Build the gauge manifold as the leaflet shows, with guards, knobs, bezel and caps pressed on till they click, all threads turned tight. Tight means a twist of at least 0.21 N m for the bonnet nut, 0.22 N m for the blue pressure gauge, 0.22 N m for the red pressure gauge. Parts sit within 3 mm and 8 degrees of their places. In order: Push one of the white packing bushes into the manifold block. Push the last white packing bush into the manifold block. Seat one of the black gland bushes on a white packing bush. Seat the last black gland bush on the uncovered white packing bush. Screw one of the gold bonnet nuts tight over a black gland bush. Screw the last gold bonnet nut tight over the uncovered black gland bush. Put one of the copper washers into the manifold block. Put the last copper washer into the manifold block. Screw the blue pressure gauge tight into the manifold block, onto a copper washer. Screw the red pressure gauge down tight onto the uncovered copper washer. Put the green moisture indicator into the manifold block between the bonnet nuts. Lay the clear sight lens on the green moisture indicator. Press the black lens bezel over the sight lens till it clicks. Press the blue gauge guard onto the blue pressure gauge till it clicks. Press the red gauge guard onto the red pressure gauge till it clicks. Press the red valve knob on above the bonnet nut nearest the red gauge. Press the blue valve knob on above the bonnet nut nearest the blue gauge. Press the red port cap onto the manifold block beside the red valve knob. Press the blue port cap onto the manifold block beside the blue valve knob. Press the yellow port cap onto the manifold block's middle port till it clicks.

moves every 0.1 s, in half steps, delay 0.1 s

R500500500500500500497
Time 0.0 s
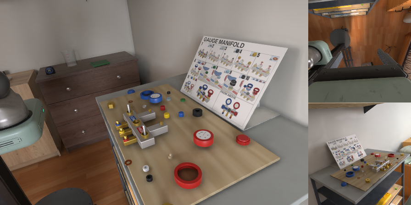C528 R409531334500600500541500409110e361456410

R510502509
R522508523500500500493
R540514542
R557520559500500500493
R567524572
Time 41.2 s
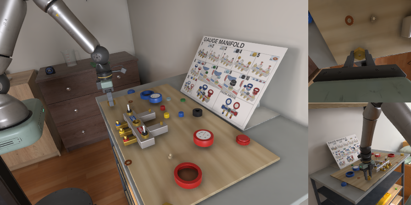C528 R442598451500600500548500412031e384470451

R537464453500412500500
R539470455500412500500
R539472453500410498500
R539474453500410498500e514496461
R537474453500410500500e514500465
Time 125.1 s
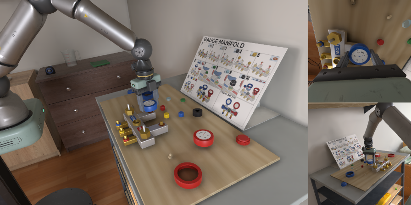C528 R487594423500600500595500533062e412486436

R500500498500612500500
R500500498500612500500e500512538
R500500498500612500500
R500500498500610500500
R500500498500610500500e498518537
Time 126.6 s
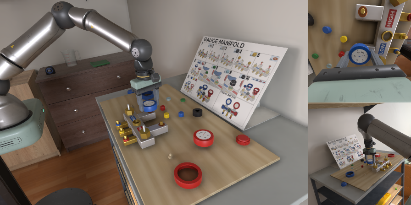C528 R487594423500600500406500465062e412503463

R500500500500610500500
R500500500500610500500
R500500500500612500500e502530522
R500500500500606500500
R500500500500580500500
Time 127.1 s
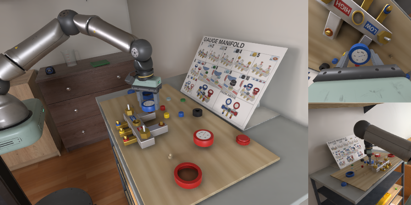C528 R487594423500600500424500565062e413511469

R500498500500552500510
R500498500500526500500
R500500500
hold
R500500500500492500500
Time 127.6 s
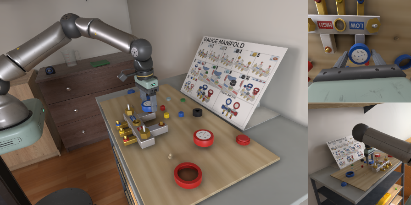C528 R487594423500600500450500587072e413512470

R500500500500452500500e501494496
R500500500500412500500
R500502500500394500500
R500500498500390500500e499474480
R500500500500390500500
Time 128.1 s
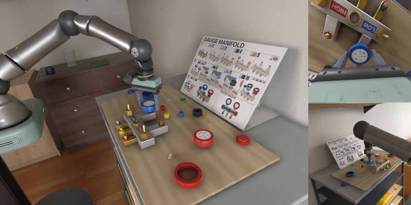C528 R487594423500600500407500537072e413507467

R500500500500390500500
R500498500500390500500e498474476
R500498500500390500500
R500500500500390500500
R500500498500390500500e500476474
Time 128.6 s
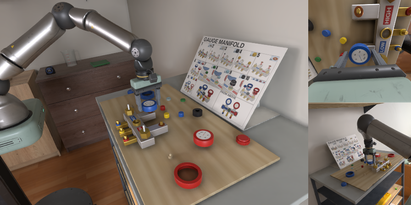C528 R487594423500600500423500436072e412499459

R500500500500390500500
R500500500498390500500
R500500500500390500500
R500500502500390500500e499482470
R500500500500390500500
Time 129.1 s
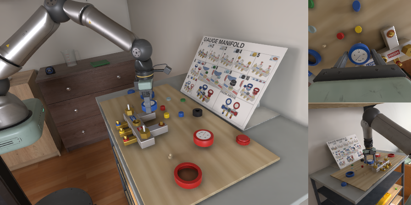C528 R487594423500600500529500404072e412493451

R498500500500390500500
R500498498500390500500
R500500500500392500500e499486470
R500500500500392500500
R500500500500390500500
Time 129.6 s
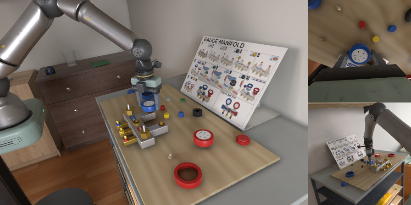C528 R487594423500600500595500467072e412488441

R500498500500390500500
R500500500500390500500e501490469
R500500500500390500500
R500500500500394500500
R500500500500414500500
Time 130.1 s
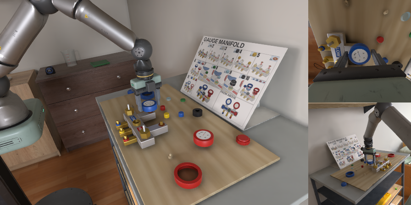C528 R487594423500600500574500567072e412485431

R500500500500440500484
R500500500500468500500
hold
hold
hold
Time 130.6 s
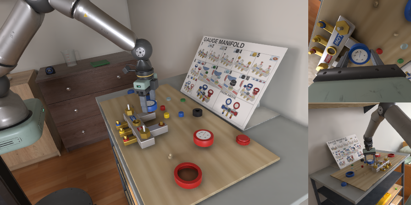C528 R487594423500600500544500590062e412485428

R500500500502500500490
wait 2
R500500500500548500500e499504520
R500500500500596500500
R500500500500610500500
R500500500500610500500e500510538
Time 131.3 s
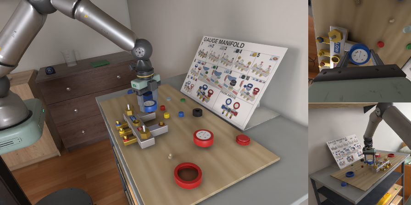C528 R487594423500600500585500552062e412486434

R500500500500612500500
R500500500500612500500
R500500500500610500500e498512537
R500500500500610500500
R500500500498612500500
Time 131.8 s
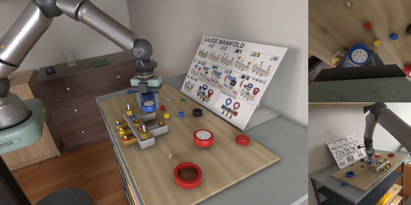C528 R487594423500600501580500441062e412489444

R500500500498612500500e501520540
R500500500498610500500
R500500500498610500500
R500500500498610500500e500524536
R500500500498610500500
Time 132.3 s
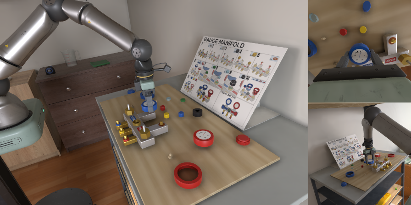C528 R487594423500600500486500401062e412494453

R500500500498612500500
R500500500500612500500e504528536
R500500500500610502500
R500500500500610502500
R500500500500612500500e503530528
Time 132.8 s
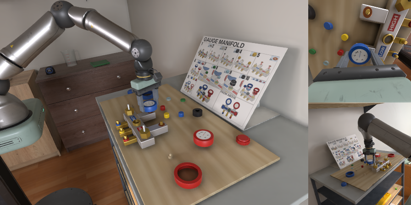C528 R487594423500600500407500464062e412501462

R500500500500612500500
R500500500500612500500
R500500500500610502500e502532524
R500500500500610502500
R500500500500606502500
